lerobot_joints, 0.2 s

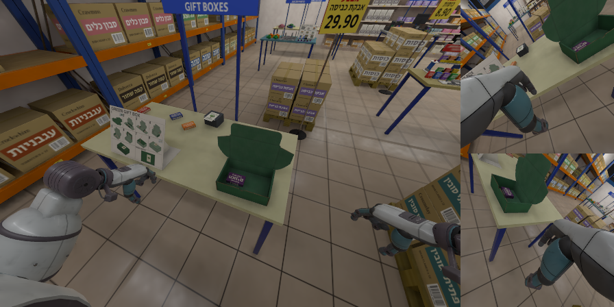R joints -15 44 33 136 63 -74 -11, 402 -421 954, 1 -1 -100, 91 42 0, 58, tips 22 4 154, 22 112 155, 8 54 93. L joints -3 38 24 136 48 -81 3, 453 402 951, 2 0 -100, -98 20 -2, 49, tips 21 -10 153, 21 -105 155, 9 -54 93. Torso joints 522. Base. Head 8 45. Camera 164 11 1499, 70 10 -71, 14 -99 0
{"right_j1.pos": -15.5, "right_j2.pos": 44.0, "right_j3.pos": 33.4, "right_j4.pos": 135.9, "right_j5.pos": 63.4, "right_j6.pos": -74.0, "right_j7.pos": -11.3, "right_grip.pos": 49, "right_thumb_x.pos": 21.6, "right_thumb_y.pos": 4.2, "right_thumb_z.pos": 153.6, "right_index_x.pos": 21.7, "right_index_y.pos": 111.6, "right_index_z.pos": 154.7, "right_middle_x.pos": 8.4, "right_middle_y.pos": 54.2, "right_middle_z.pos": 93.1, "left_j1.pos": -2.7, "left_j2.pos": 38.3, "left_j3.pos": 24.1, "left_j4.pos": 135.7, "left_j5.pos": 47.8, "left_j6.pos": -81.2, "left_j7.pos": 2.6, "left_grip.pos": 41, "left_thumb_x.pos": 21.2, "left_thumb_y.pos": -10.0, "left_thumb_z.pos": 152.9, "left_index_x.pos": 21.2, "left_index_y.pos": -105.2, "left_index_z.pos": 154.9, "left_middle_x.pos": 8.7, "left_middle_y.pos": -54.1, "left_middle_z.pos": 92.6, "t1.pos": 522.3, "forward.pos": 0.0, "left.pos": 0.0, "turn_left.pos": 0.0, "pan.pos": 8.0, "tilt.pos": 45.0}

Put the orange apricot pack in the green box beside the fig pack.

{"right_j1.pos": -15.4, "right_j2.pos": 44.0, "right_j3.pos": 33.3, "right_j4.pos": 136.0, "right_j5.pos": 63.3, "right_j6.pos": -74.1, "right_j7.pos": -11.1, "right_grip.pos": 49, "right_thumb_x.pos": 21.7, "right_thumb_y.pos": 3.9, "right_thumb_z.pos": 153.5, "right_index_x.pos": 21.7, "right_index_y.pos": 111.9, "right_index_z.pos": 154.7, "right_middle_x.pos": 8.4, "right_middle_y.pos": 54.2, "right_middle_z.pos": 93.2, "left_j1.pos": -2.7, "left_j2.pos": 38.3, "left_j3.pos": 24.2, "left_j4.pos": 135.6, "left_j5.pos": 48.0, "left_j6.pos": -81.1, "left_j7.pos": 2.5, "left_grip.pos": 42, "left_thumb_x.pos": 21.2, "left_thumb_y.pos": -10.0, "left_thumb_z.pos": 152.9, "left_index_x.pos": 21.2, "left_index_y.pos": -105.2, "left_index_z.pos": 155.0, "left_middle_x.pos": 8.7, "left_middle_y.pos": -54.5, "left_middle_z.pos": 92.3, "t1.pos": 522.3, "forward.pos": 4.6, "left.pos": 9.6, "turn_left.pos": -0.1, "pan.pos": 8.0, "tilt.pos": 45.0}
